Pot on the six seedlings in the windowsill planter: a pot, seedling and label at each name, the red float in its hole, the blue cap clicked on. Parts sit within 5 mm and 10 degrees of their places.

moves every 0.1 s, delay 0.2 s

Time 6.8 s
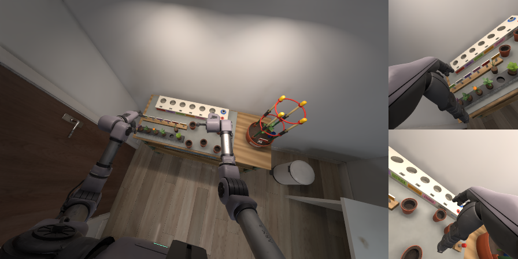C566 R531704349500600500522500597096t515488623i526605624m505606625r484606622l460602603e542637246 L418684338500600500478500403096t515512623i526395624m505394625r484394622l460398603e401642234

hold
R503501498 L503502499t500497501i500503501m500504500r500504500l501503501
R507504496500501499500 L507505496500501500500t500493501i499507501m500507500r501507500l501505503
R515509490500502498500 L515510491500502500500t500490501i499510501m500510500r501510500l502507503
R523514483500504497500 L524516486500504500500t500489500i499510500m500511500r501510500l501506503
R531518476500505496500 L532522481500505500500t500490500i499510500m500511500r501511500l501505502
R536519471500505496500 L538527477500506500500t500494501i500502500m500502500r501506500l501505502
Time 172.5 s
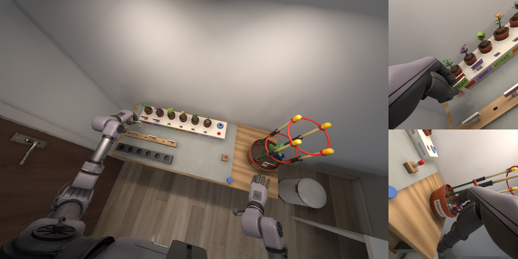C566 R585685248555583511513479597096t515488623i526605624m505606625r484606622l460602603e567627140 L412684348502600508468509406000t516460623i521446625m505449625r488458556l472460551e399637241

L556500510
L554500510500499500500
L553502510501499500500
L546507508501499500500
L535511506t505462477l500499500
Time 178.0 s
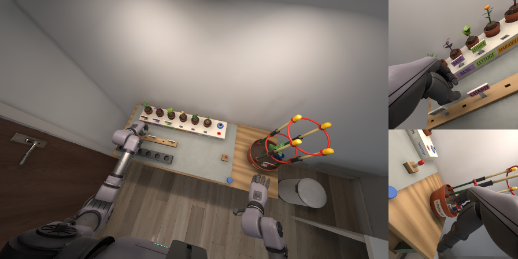C566 R585685248555583511513479597096t515488623i526605624m505606625r484606622l460602603e567627140 L420697336502600507483507402014t515468624i522438625m505438625r489460566l473463559e408643228

B493492490
B483480477
B472468463
B465462454
B464461453
B469465459
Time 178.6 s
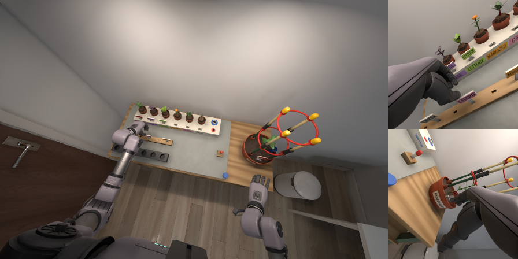C567 R587686239555583509516479596096t515488623i526605624m505606625r484606622l460602603e567628128 L425698332502600507480507402014t515468624i522438625m505438625r489460566l473463559e411644224

B480476472
B491489486
hold
hold
hold
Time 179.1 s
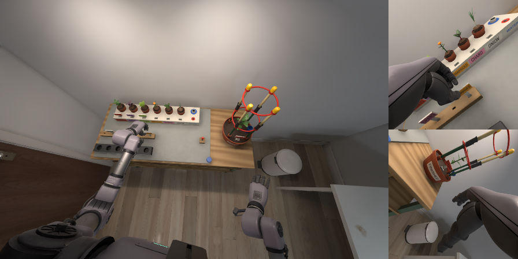C567 R583687246555583511513479597096t515488623i526605624m505606625r484606622l460602603e566629139 L419700334501600507483507402014t515468624i522438625m505438625r489460566l473463559e406646227

L501501499
hold
hold
hold
L500504499
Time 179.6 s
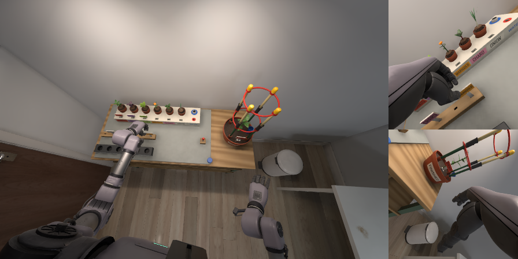C567 R582688245555583511513479597096t515488623i526605624m505606625r484606622l460602603e564630137 L418700334502600507482507402014t515468624i522438625m505438625r489460566l473463559e405646226

L500509498t500498500i500501500m500502500
L500517498t500495500i500504500m500505500
L500522499m500505500
L500516500t500495500i500504500m500505500
Lt500495500i500504500m500505500
L500500501i500504500m500505500
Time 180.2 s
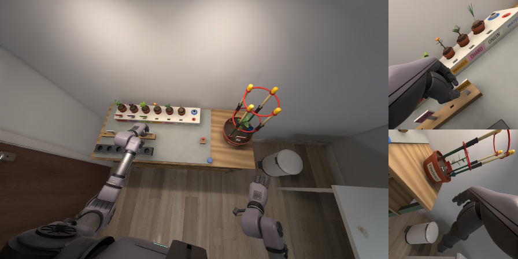C567 R582688245555583511513479597096t515488623i526605624m505606625r484606622l460602603e564630137 L418707333502600507482507402006t515463624i521442625m505443625r489460566l473463559e407647226

Lt499500500i500505500m500505500
Lt501490496i500504498m500504497
Lt503473488i499511495m500511493r500500497l500499498
Lt506458476i499518491m500517488l500500497
Lt507458473i498521489m500520487r500500497
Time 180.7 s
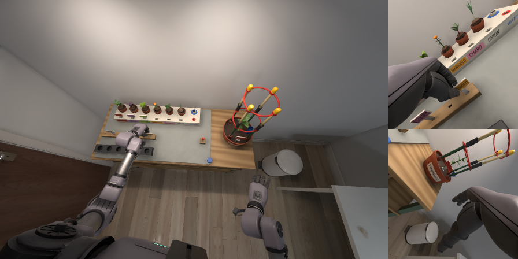C567 R582688245555583511513479597096t515488623i526605624m505606625r484606622l460602603e564630137 L418708333502600507482507402000t515461624i521445625m505447625r489460566l473463559e408647226

Lt507459474r500500497l500500498
L499500501t507460475i498522489l500500498
Lr500500497l500500498
Lr500499497l500500498
hold
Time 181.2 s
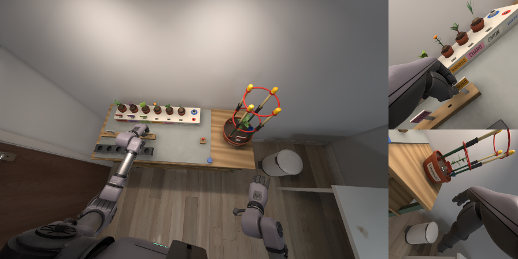C567 R582688245555583511513479597096t515488623i526605624m505606625r484606622l460602603e564630137 L418708333502600507482507402000t515458624i521445625m505447625r489460561l473462555e408647227

Lr500499497l500499498
L500497500
L500493500
L499485500r500499499l500499499
L499476500
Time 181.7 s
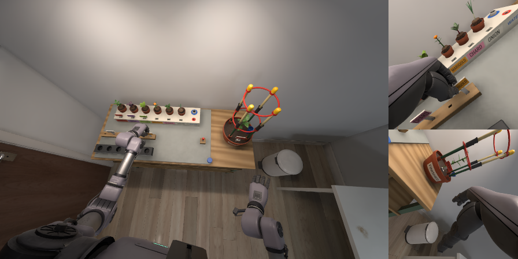C567 R582688245555583511513479597096t515488623i526605624m505606625r484606622l460602603e564630137 L418707333502600507482507402000t515458624i521445625m505447625r488459557l473461552e407647226

L502469507
L506467519
L510466532501499500500
L512467540501498501500
L514477542501497501500
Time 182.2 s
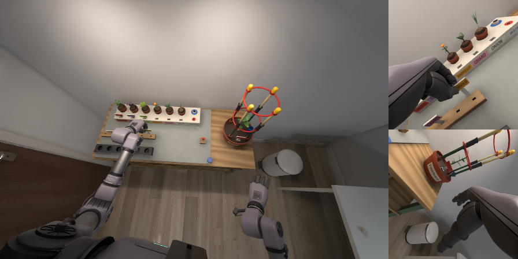C567 R582688245555583511513479597096t515488623i526605624m505606625r484606622l460602603e564630137 L419694338502600507482507402000t515458624i521445625m505447625r488458556l472461552e406646232

L515489546501497500500
L514502542501498500500
L511511534501499500500
L507516521501499500500
L503515509
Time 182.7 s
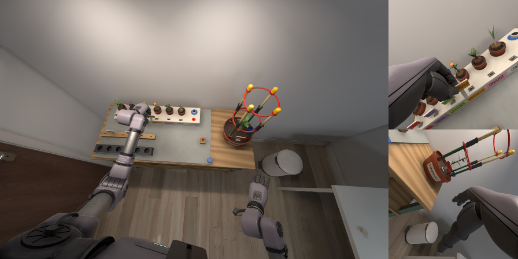C567 R582688245555583511513479597096t515488623i526605624m505606625r484606622l460602603e564630137 L426687360501600509486509401000t515458624i521445625m505447625r488458556l472461552e420645252

L501511502
hold
hold
hold
L500500500501501498500
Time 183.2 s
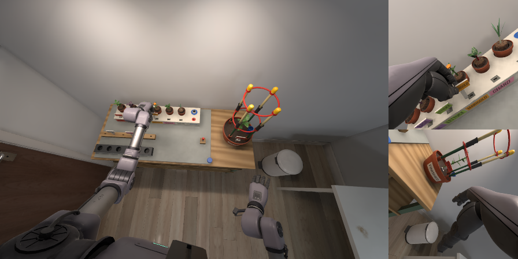C567 R582688245555583511513479597096t515488623i526605624m505606625r484606622l460602603e564630137 L428692364501600510487510401000t515458624i521445625m505447625r488458556l472461552e423644254

L499499500501502496500
L498499500501503494500
L498499501501504492500
L498499500501504490500
L497499500501504490500
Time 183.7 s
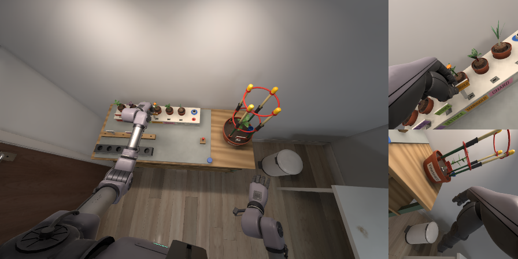C567 R582688245555583511513479597096t515488623i526605624m505606625r484606622l460602603e564630137 L428692364508599511485512402000t515458624i521445625m505447625r488458556l472461552e419643254

L498499500501504492500
L499499500501503494500
hold
hold
L501500500500500499500
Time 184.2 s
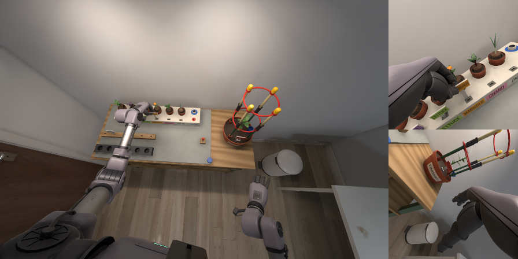C567 R582688245555583511513479597096t515488623i526605624m505606625r484606622l460602603e564630137 L427691364522597511480516403000t515458624i521445625m505447625r488458556l472461552e413642254

hold
hold
L500503500499500501500
L500505500498500501500
L501507500498500501500
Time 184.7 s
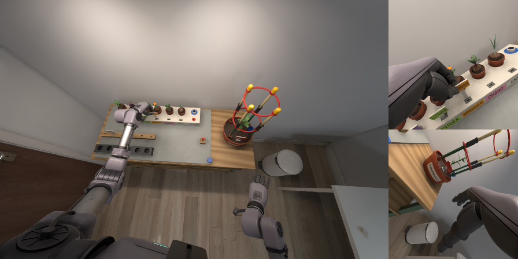C567 R582688245555583511513479597096t515488623i526605624m505606625r484606622l460602603e564630137 L427691364523597511480516403000t515458624i521445625m505447625r488458556l472461552e413642255

L501506500
L500505500
hold
hold
Lt508461476i498523488r500499500l500499499
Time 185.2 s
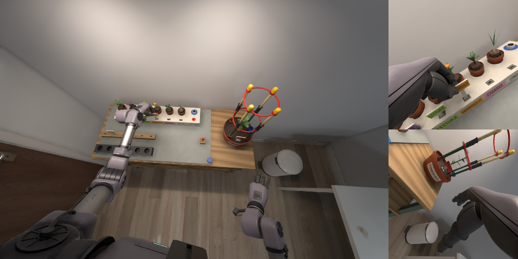C567 R582688245555583511513479597096t515488623i526605624m505606625r484606622l460602603e564630137 L428694364522597509480514403000t515458624i521445625m505447625r488458556l472461552e414642256

L500501500
L500507500
L500515500
L501519500
L501517500t505469484i499518492m500516491
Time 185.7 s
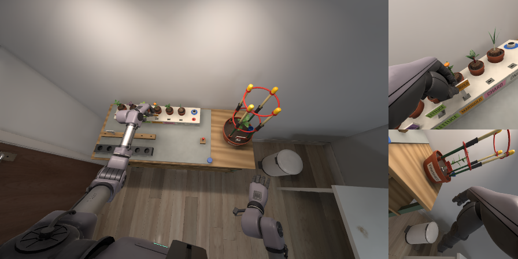C567 R582688245555583511513479597096t515488623i526605624m505606625r484606622l460602603e564630137 L427697364522597509480514403000t515458624i521445625m505447625r488457556l472460551e415642256

L500511500t502489496i499506498m500506497
L500505500t500501500i500499500m500499500
hold
Li500499500
L500500500t500500499m500499500
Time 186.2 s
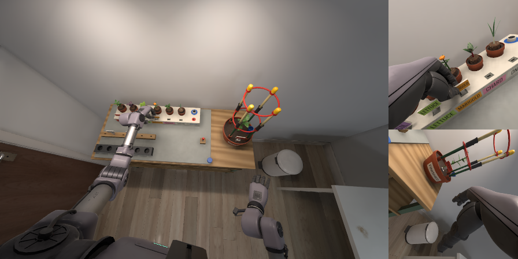C567 R582688245555583511513479597096t515488623i526605624m505606625r484606622l460602603e564630137 L428702364522597509480514403001t515461624i521443625m505445625r488457556l472460551e417641257

Lt500502500i500497500m500497500
Lt500506500i501494500m500493500r500501503l500501502
Lt500507501r500502506l500501504
Lt500505500i500498500m500496500r500503507l500501504
Li500501500m500499500r500502506l500501505
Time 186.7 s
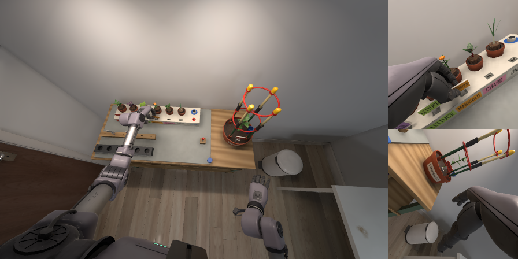C567 R582688245555583511513479597096t515488623i526605624m505606625r484606622l460602603e564630137 L428702364522597509480514403012t515466624i522438625m505439625r488458559l472461553e417641257

Lr500501504l500501504
Ll500501504
L500499500
L500496500r500500501
L500491500
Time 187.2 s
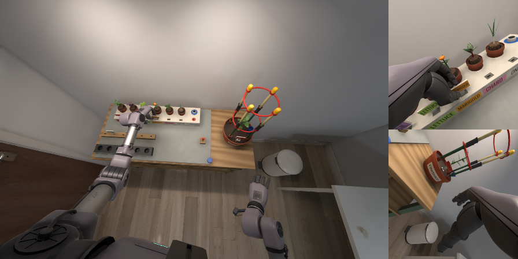C567 R582688245555583511513479597096t515488623i526605624m505606625r484606622l460602603e564630137 L428702364522597509480514403014t515468624i522439625m505438625r489460565l473462559e417642257

L500483500
L500472500
L497464498
L493461496
L484468489499500502500
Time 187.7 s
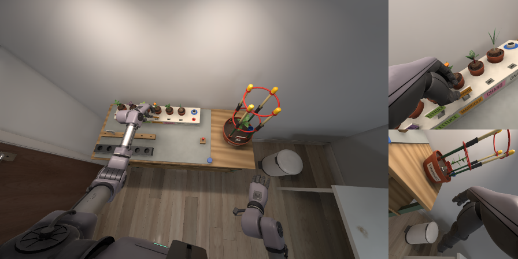C567 R582688245555583511513479597096t515488623i526605624m505606625r484606622l460602603e564630137 L427691364521597510480514403014t515468624i522439625m505438625r489460566l473462559e413642255

L471479481499499504500
L461494474499499505500
L458507472499499505500
L459517472499499505500
L460522473499499505500
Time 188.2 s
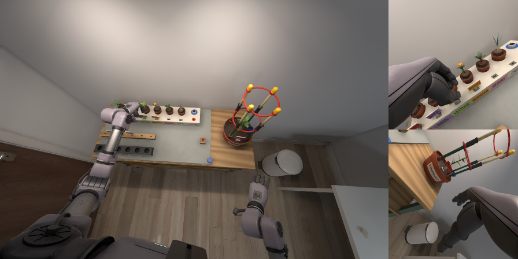C567 R582688245555583510513479597096t515488623i526605624m505606625r484606622l460602603e564630137 L412683354515599509481511403014t515468624i522439625m505438625r489460566l473462559e397638245

L460524473499499506500
L461524474499499506500
L462524475499499506500
L467521478499499504500
L475517484499499503500
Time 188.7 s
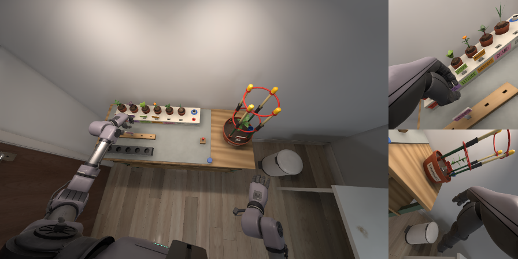C567 R582688245555583510513479597096t515488623i526605624m505606625r484606622l460602603e564630137 L391695341505600507482508402014t515468624i522439625m505438625r489460566l473462559e384633234

L484513490
L493509495500500501500
L498505498500500501500
hold
hold
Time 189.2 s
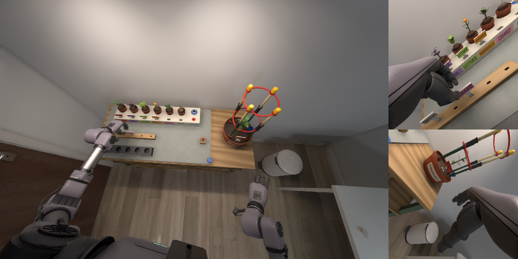C567 R582688245555583511513479597096t515488623i526605624m505606625r484606622l460602603e564630137 L384701336501600507482507402014t515468624i522439625m505438625r489460566l473462559e381631231

hold
L500503500
L501507500i500502500m500502500
L501515500t500497501i500505500m500505500
L500520500m500505500
L500515500t500496500i499505500m500505500
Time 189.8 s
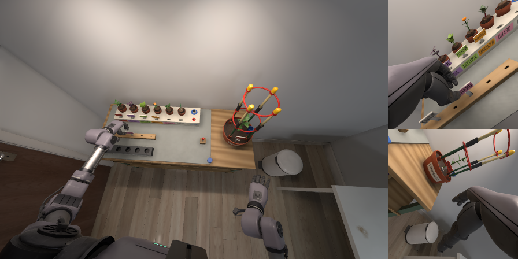C567 R582688245555583511513479597096t515488623i526605624m505606625r484606622l460602603e564630137 L384703336501600507482507402013t515468624i522440625m505439625r489460566l473462559e383633232

L500506500t500494500i499505500m500505500
Lt500494500i499506500m500505500
Lm500505500
Lt501491497i500505498m500504498
L500501499t503474487i499513493m500511492r500500497l500500498
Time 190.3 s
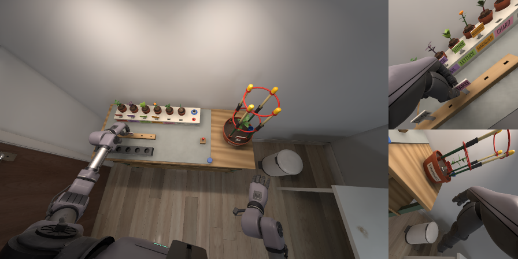C567 R582688245555583511513479597096t515488623i526605624m505606625r484606622l460602603e564630137 L384708336501600507482507402001t515463625i521446626m505447626r489460566l473462559e386635233

Lt506460476i498520489m500518488
Lt506458473i498523487m500519487r500500497l500500497
L500497500t506460475i498524488m500520488r500500497
L500493500i498524487l500500498
L500484500r500500497l500500498
